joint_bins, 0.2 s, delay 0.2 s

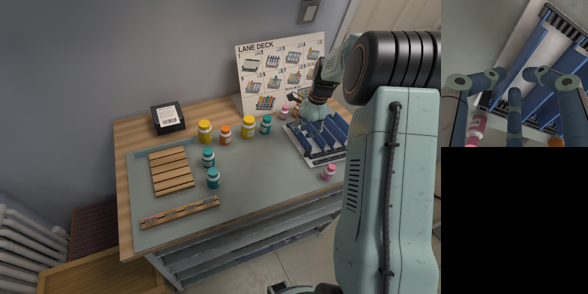R joints 31 38 81 5 54 58, 489 -297 931, 1 0 -100, -3 -100 0, 24, tips 0 -20 147, 17 10 146, -17 10 146. Torso joints 272. Base. Head -19 50. Camera 46 185 1518, 61 -21 -76, -32 -95 0

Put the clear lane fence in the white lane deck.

114 118 134 126 130 126 47 128 128 128 128 128 128 128 128 128 128 128 128 128 128 128
